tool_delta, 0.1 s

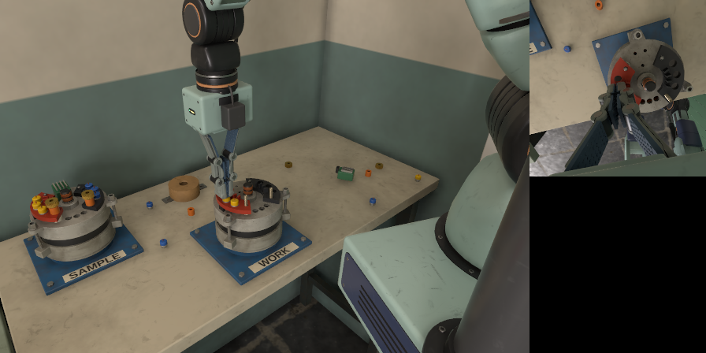R -73 369 578, 0 100 0, 78 0 63, 1. Base. Camera 513, 0 52 86, 100 0 0

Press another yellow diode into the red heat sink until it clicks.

R500500505499500500499 B500500500
